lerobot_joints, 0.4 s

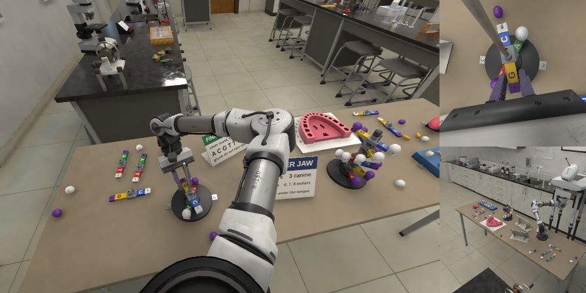R joints 40 95 -108 96 -68 97 -145, 653 22 64, -50 -15 -86, -30 95 1, 27. Torso joints 682. Base. Head -13 46. Camera 249 -17 655, 68 -15 -72, -22 -98 0
{"j1.pos": 39.9, "j2.pos": 95.3, "j3.pos": -107.7, "j4.pos": 96.1, "j5.pos": -67.7, "j6.pos": 97.0, "j7.pos": -144.9, "grip.pos": 24, "t1.pos": 682.4, "forward.pos": 0.0, "left.pos": 0.0, "turn_left.pos": 0.0, "pan.pos": -12.5, "tilt.pos": 45.9}

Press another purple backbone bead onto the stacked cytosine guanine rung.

{"j1.pos": 39.2, "j2.pos": 96.6, "j3.pos": -106.1, "j4.pos": 95.0, "j5.pos": -66.1, "j6.pos": 98.8, "j7.pos": -145.1, "grip.pos": 43, "t1.pos": 682.4, "forward.pos": 0.1, "left.pos": 0.1, "turn_left.pos": 0.0, "pan.pos": -12.5, "tilt.pos": 45.9}
